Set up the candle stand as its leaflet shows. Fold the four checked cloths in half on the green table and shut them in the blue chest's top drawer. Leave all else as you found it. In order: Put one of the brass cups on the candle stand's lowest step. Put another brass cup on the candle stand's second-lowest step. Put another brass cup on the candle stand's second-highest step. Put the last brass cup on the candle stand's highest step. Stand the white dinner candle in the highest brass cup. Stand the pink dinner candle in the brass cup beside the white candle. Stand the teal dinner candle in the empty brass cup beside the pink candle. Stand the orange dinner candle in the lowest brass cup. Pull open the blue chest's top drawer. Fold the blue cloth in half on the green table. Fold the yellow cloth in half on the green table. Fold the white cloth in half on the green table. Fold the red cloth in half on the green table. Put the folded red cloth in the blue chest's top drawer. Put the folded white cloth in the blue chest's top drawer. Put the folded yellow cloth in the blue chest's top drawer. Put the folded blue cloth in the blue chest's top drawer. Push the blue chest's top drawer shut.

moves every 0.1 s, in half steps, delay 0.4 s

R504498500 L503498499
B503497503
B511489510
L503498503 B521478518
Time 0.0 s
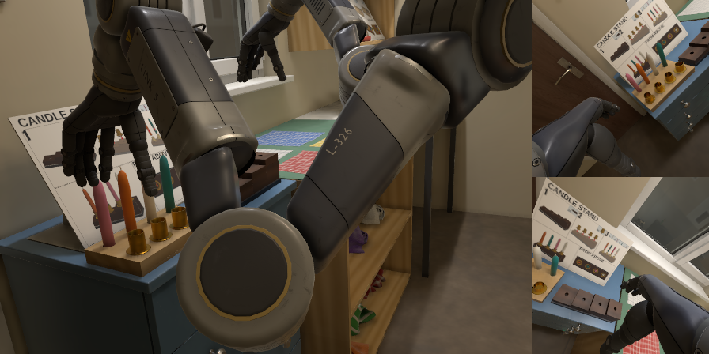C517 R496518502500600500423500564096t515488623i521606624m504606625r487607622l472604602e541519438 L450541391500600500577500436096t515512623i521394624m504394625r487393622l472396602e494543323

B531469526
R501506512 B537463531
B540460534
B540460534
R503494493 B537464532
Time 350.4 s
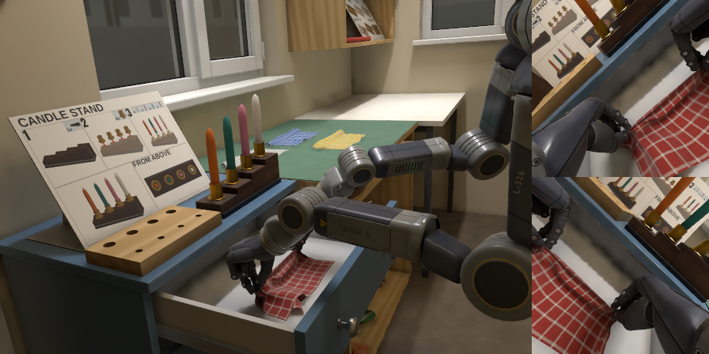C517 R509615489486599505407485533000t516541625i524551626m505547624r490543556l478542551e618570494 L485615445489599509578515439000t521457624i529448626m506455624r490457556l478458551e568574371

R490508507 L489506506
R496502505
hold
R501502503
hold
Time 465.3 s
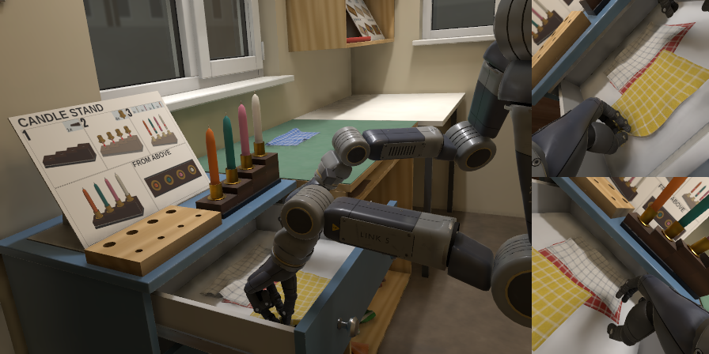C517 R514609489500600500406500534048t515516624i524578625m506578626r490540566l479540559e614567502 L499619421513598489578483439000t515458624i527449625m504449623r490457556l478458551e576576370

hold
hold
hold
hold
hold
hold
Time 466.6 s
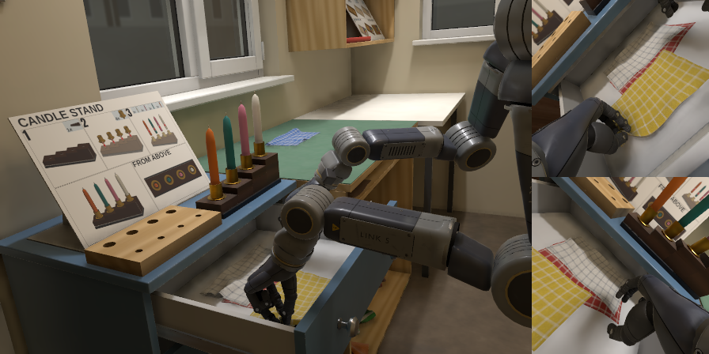C517 R514609489500600500406500534048t515516624i524578625m506578626r490540566l479540559e614567502 L499619421513598489578483439000t515458624i527449625m504449623r490457556l478458551e576576370

hold
hold
hold
hold
hold
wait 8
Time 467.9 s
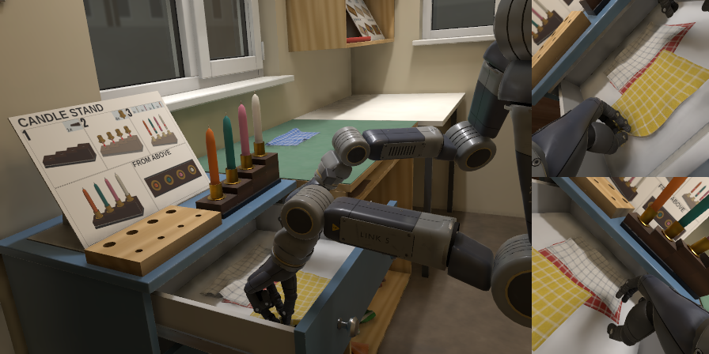C517 R514609489500600500406500534048t515516624i524578625m506578626r490540566l479540559e614567502 L499619421513598489578483439000t515458624i527449625m504449623r490457556l478458551e576576370

hold
hold
hold
hold
hold
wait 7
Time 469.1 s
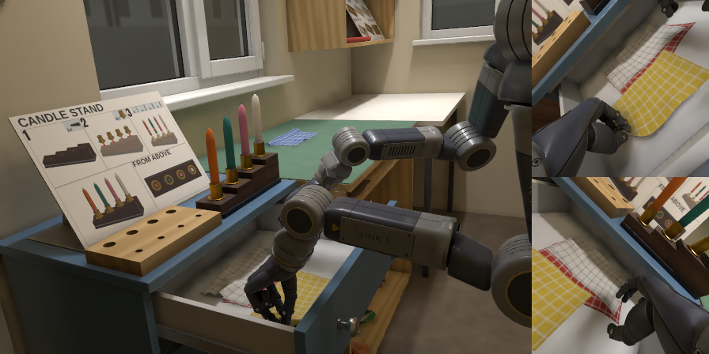C517 R514609489500600500406500534048t515516624i524578625m506578626r490540566l479540559e614567502 L499619421513598489578483439000t515458624i527449625m504449623r490457556l478458551e576576370

hold
hold
hold
hold
hold
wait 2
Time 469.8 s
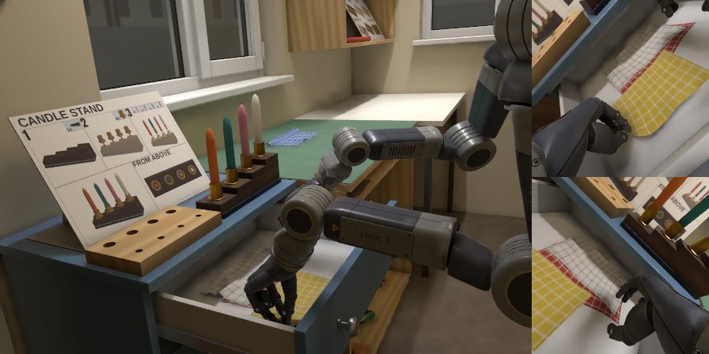C517 R514609489500600500406500534048t515516624i524578625m506578626r490540566l479540559e614567502 L499619421513598489578483439000t515458624i527449625m504449623r490457556l478458551e576576370

hold
hold
hold
hold
hold
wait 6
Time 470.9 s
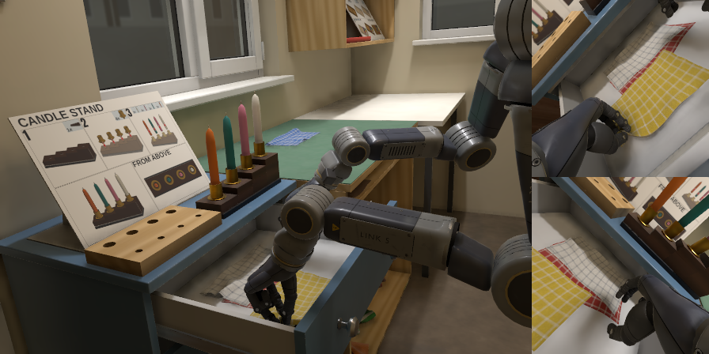C517 R514609489500600500406500534048t515516624i524578625m506578626r490540566l479540559e614567502 L499619421513598489578483439000t515458624i527449625m504449623r490457556l478458551e576576370

hold
hold
hold
hold
hold
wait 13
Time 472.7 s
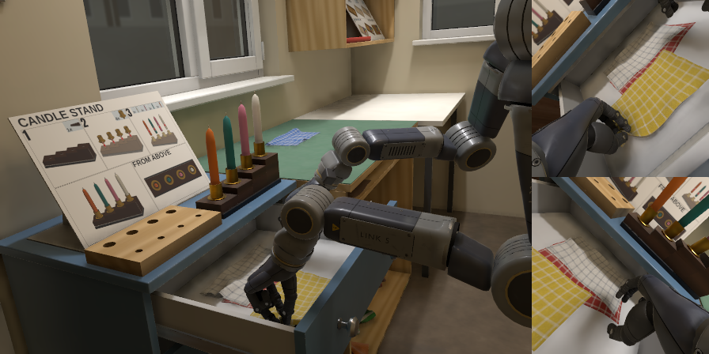C517 R514609489500600500406500534048t515516624i524578625m506578626r490540566l479540559e614567502 L499619421513598489578483439000t515458624i527449625m504449623r490457556l478458551e576576370

hold
hold
hold
hold
hold
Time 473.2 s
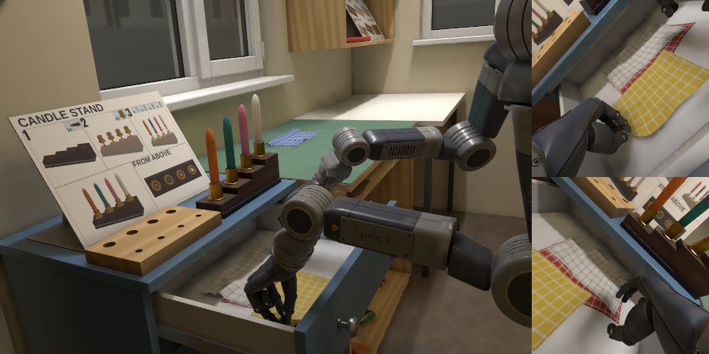C517 R514609489500600500406500534048t515516624i524578625m506578626r490540566l479540559e614567502 L499619421513598489578483439000t515458624i527449625m504449623r490457556l478458551e576576370

hold
hold
hold
hold
L503500499501500498500
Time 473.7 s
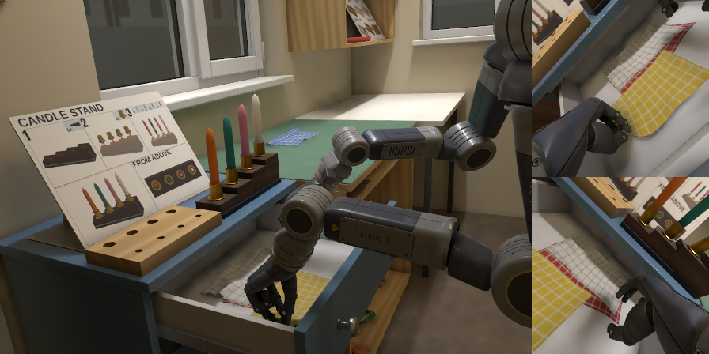C517 R514609489500600500406500534048t515516624i524578625m506578626r490540566l479540559e614567502 L499619421513598489578483439000t515458624i527449625m504449623r490457556l478458551e576576370

L503504497499500497500
L504506495497500497500
L507506494495500496500
L508504497497500497500
L505502498499500497500
L503502499499500497500
L501500498
hold
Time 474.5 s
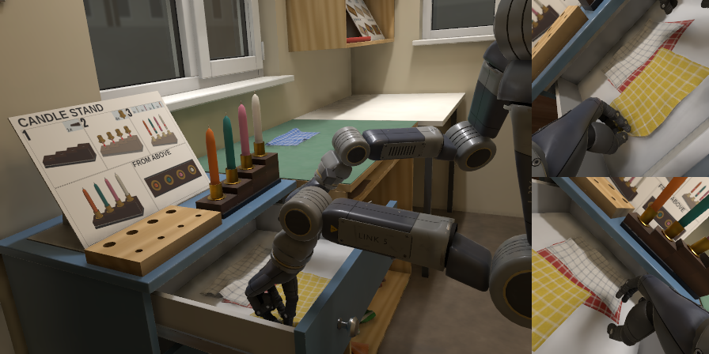C517 R514609489500600500406500534048t515516624i524578625m506578626r490540566l479540559e614567502 L500620421516598487577479440000t515458624i527449625m504449623r490457556l478458551e575576370

hold
L503498499
Lt503478489i494510495m501507496r500501501l500500501
L503498499t501494497i496499499m502497500r500501502l501502503
L503498499t500511500i497489500m502487502r500503506l501503505
L503496497t500516501i499488500m502485503r500502506l500501504
Lt500516502i499488500m501488502l500501503
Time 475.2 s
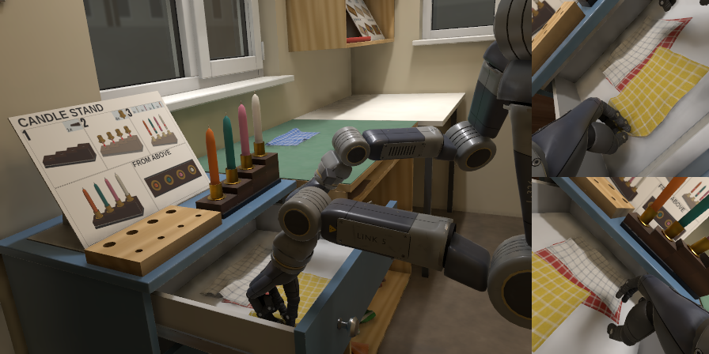C517 R514609489500600500406500534048t515516624i524578625m506578626r490540566l479540559e614567502 L500621420518597486577477440000t515458624i527449625m504449623r490457556l478458551e575576370

Lt500507501i500494500m501496501r500500502
L503496499r500500502l500500502
L502488501m500501500r500500502l501500502
L500480500r500500502
L497468501r500500502l500500501
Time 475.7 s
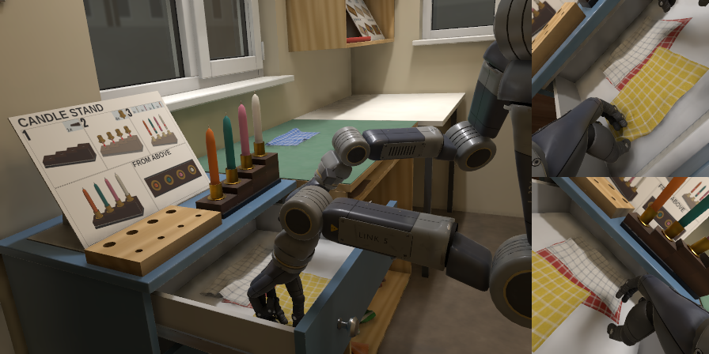C517 R514609489500600500406500534048t515516624i524578625m506578626r490540566l479540559e614567502 L501620420518597486577477440024t515473624i524435625m506433625r490460563l478461557e575576370

L496458505l500500501
L494458508503500503500
L490460513506500507500
L486462518507500510500
L488466519509500510500
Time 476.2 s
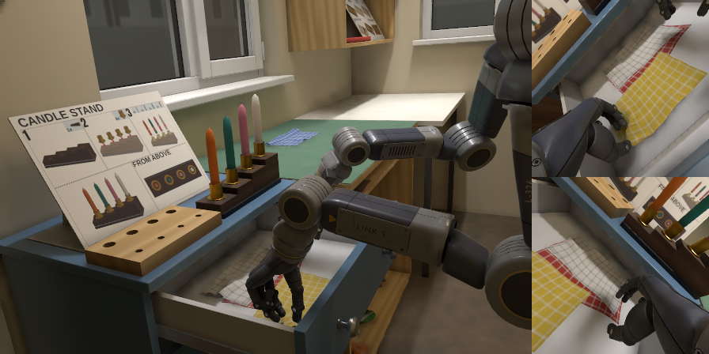C517 R514609489500600500406500534048t515516624i524578625m506578626r490540566l479540559e614567502 L500616420518597486577478440024t515473624i524434625m506434626r490460565l479461559e574576369

L489472515507500510500
L491480511506500507500
hold
L502496501
hold
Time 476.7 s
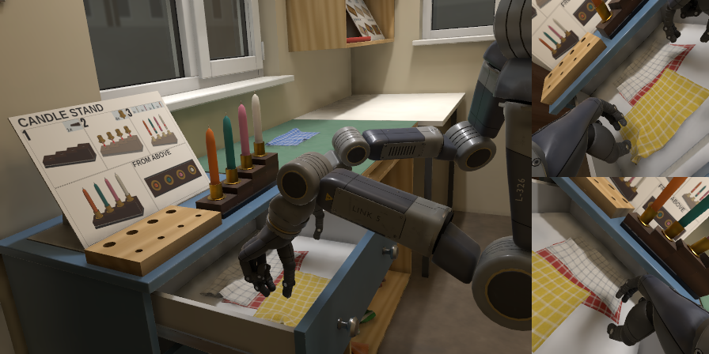C517 R514609489500600500406500534048t515516624i524578625m506578626r490540566l479540559e614567502 L497605425510599492578487439024t515473624i524434625m506434626r490460566l479461560e570575369

hold
R503490499t500503500i500496500m500496500 L502494501t500504500i500496500m500496500
R504482500t500506499m500496499 L503486503t500508500i500492500m500492500
R505468498t500503500m500497500 L504472506501500503500
R508452497t500507499i500496499m500496499e493490516 L508460508
R510442498t500499501i500499500m500500501 L510452511
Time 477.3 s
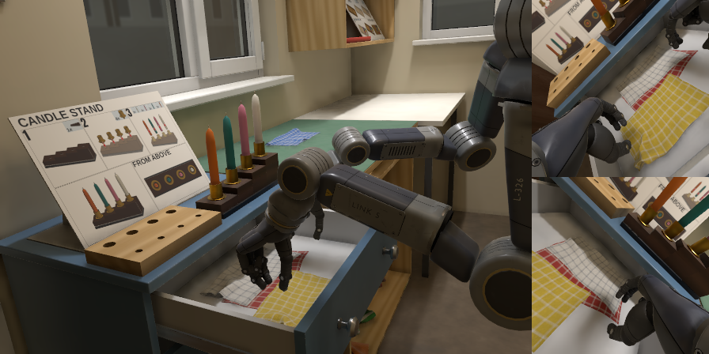C517 R514609489500600500406500534048t515516624i524578625m506578626r490540566l479540559e614567502 L496603426508599494578490439024t515473624i524434625m506434626r490460566l479461560e569575369

R512436499i500501500m500501500 L510446513502500501500
R518434495 L512446516503500503500
R525436493t500499500 L516446518e467492496
R533442490499500497500 L522448519501500503500e464492497
R540444489 L526452520502500501500
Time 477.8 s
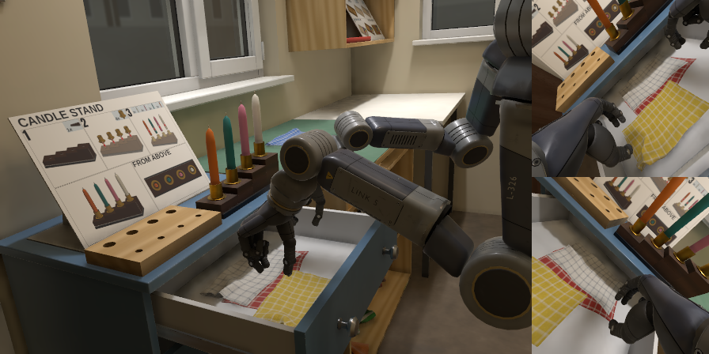C517 R516599489500600500406500535036t515522624i524573625m506573625r490540566l479540559e613566504 L497594428507600494579491439040t515481624i524426625m506426626r490460566l479461560e566574369

R542446488499500497500 L529456524502500501500
R543450486e497490512 L531458524503500503500
R540456489500500496500 L530462522
R534462491 L526468520
R526474492 L518478514
